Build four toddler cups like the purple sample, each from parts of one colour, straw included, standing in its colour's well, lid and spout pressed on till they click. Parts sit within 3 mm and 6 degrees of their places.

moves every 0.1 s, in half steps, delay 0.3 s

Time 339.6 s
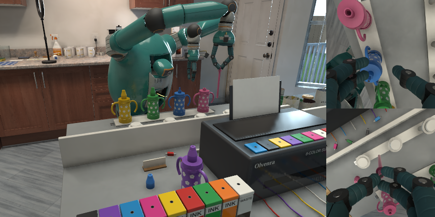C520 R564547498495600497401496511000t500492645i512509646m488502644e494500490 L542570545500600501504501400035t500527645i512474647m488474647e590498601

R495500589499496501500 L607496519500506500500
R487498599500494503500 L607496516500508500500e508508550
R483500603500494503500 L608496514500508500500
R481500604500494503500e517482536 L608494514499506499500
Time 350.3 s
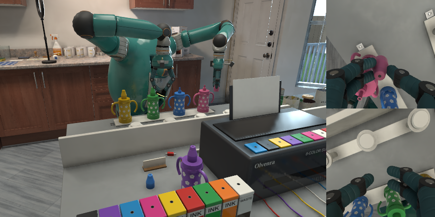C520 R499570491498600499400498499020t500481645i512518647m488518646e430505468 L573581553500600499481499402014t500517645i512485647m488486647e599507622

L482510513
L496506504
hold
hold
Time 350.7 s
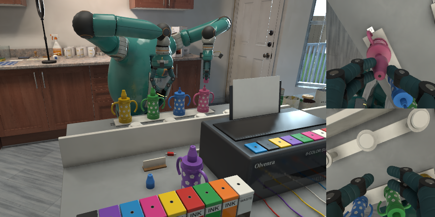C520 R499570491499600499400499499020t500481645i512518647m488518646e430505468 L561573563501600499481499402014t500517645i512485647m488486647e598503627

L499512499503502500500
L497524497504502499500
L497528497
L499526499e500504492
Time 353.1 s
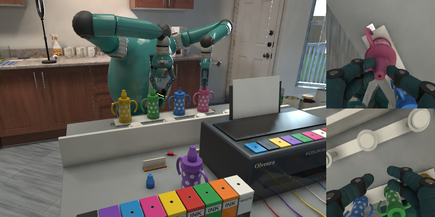C520 R499570491499600499400499499020t500481645i512518647m488518646e429504468 L560584563501600501480501402014t500517644i512485647m488486647e599507624

L500510500
L500508500
hold
hold
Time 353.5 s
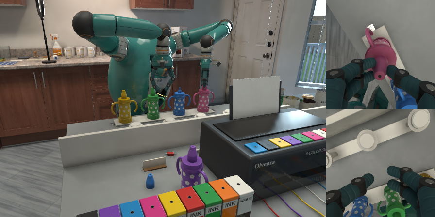C520 R499570491499600499400499499020t500481645i512518647m488518646e429504469 L560584563501600501480501402014t500517644i512485647m488486647e599507624

R498510472497500500500t500492500i500508500m500508500 L500500500t500492497i500506498m500507498
R495518442 Lt500499500i500501500m500501500
R492526418494502500500i500507500 L499498499t500502500i500498500m500498500
R491528402492502500500 L500494500t500502500i500497500m500497500
R492530396492500500500 L500474500t500503500i500496500m500496500
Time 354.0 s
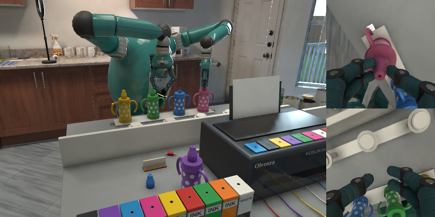C520 R499571489499600498400499499022t500480645i512519647m488519646e429505468 L560585563501600501480501402014t500517644i512485647m488485647e599508623

R492532396492500500500 L504456504500498500500t500508500i500491500m500491500
R492532396490502498500 L522450521500496500500t500507500m500491500
R490532398490502498500 L541454539500494500500e493478569
R492530399490500498500 L556466552500492500500i500497500e491482587
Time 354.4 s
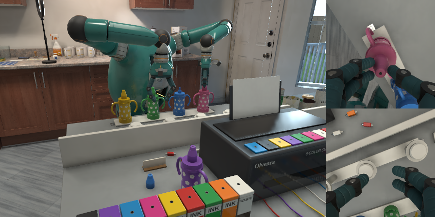C520 R497577469499600494400499499035t500473645i512526647m488526646e424509468 L560582563501600501480501402020t500520645i512482647m488483647e599507624

R493530398492500500500 L561478558500490500500
R492532396492500500500e516512494 L553484549501492501500
R493530395490502498500 L540488534500494500500
R492532396490502498500 L522494518
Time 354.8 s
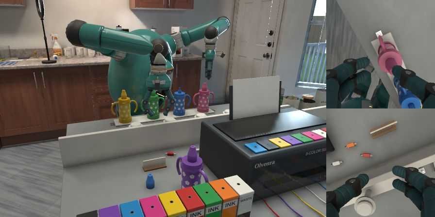C520 R495583446499599488400499500035t500473645i512526647m488526646e423512468 L568572570501600501485501401035t500526645i512475647m488474647e597502638

R490534398492502500500
R492532396490500501500
R494530399489500500500
R495526418
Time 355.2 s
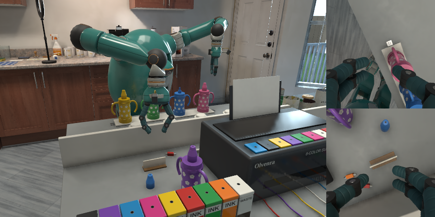C520 R493589426499598482400500501035t500473645i512526647m488526646e427516466 L577570578500600500489500401035t500526645i512474647m488474647e595502650

R497518438494500500500
R499510466496500498500
hold
R500500500
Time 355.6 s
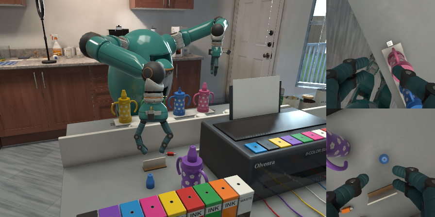C520 R490597402499597476400499502035t500473645i512526647m488526646e436523464 L577570578501600501489501401035t500526645i512474647m488474647e595502650

hold
hold
hold
hold
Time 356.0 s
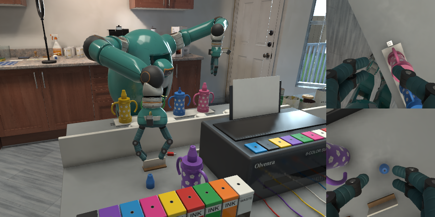C520 R490598397500597475400500502035t500473645i512526647m488526646e438525463 L577570578501600501489501401035t500526645i512474647m488474647e595502650

hold
R501500501
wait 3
R496522498
R492542497
R490548498
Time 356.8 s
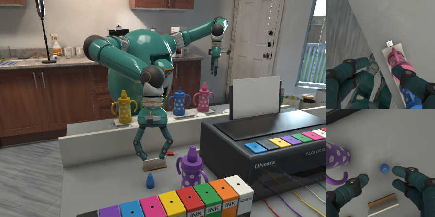C520 R490598398500597474400500502035t500473645i512526647m488526646e438525463 L577570578501600501489501401035t500526645i512474647m488474647e595502650

R493540498 L500500500
R497524500
hold
R500500500
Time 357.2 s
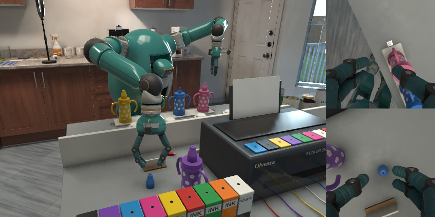C520 R489605397500597474400500502035t500473645i512526647m488526646e438528463 L577570578500600501489501401035t500526645i512474647m488474647e595502650

hold
R499504499
R499522499
R499542499
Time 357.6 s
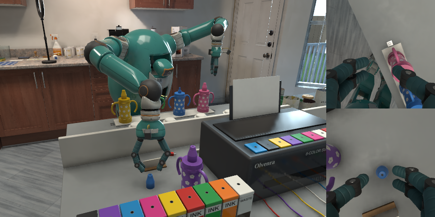C520 R488608397500597474400500502035t500473645i512526647m488526646e438529463 L577570578501600501489501401035t500526645i512474647m488474647e595502650

R499550499
R500544500
R500526500
hold
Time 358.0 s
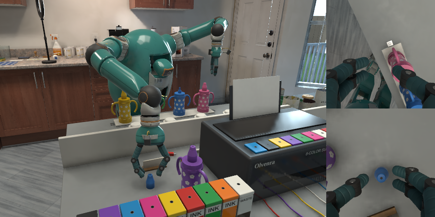C520 R488614397499597474400500502035t500473645i512526647m488526646e439532463 L577570578500600501489501401035t500526645i512474647m488474647e595502650

hold
Rt500504500i500496500m500496500
Ri500495500m500495500
Rt500504500i500495500
Rt500504500i500495500m500495500
